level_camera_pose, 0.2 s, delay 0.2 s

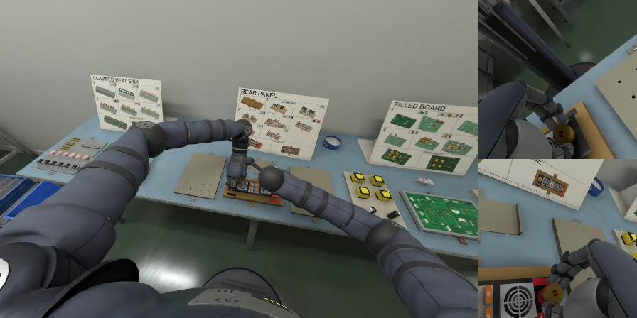R 154 566 336, 0 100 1, 71 0 70, 20, tips 15 29 124, 24 63 125, 6 65 125, -10 43 56, -22 41 51. L -22 565 368, 0 100 -1, 20 1 98, 23, tips 16 -27 124, 24 -66 125, 6 -65 125, -10 -43 56, -22 -42 51. Base. Camera 1427, 0 76 66, 100 0 0
R539642334500600501571500570020t500500500i500500500m500500500r500500500l500500500 L494641342500600499520501598023t500500500i500500500m500500500r500500500l500500500 B500500500

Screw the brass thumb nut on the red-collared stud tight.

R539642334500600500535500594029t501496500i500505500m500505500r500500499 L494641342500600500445500583029t499502500i500498500m500496500r500501504l500501503
